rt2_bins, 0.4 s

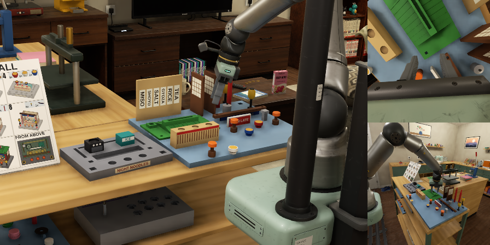R 581 -74 115, 12 22 -97, 88 -48 0, 45. Base. Camera -898 950 701, 80 -49 -35, -51 -86 4

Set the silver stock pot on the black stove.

0 178 58 119 141 121 95 153 128 128 128
